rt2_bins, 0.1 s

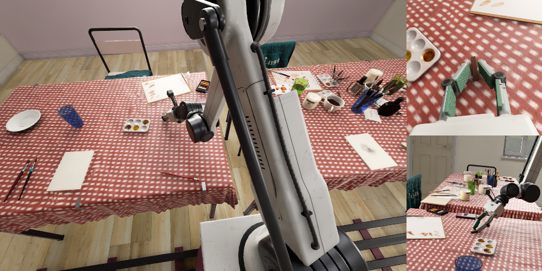R 687 303 20, 57 50 -65, 66 -75 0, 17. Camera 53 190 670, 59 -8 -80, -13 -99 0

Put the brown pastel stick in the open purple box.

0 128 128 128 128 128 128 241
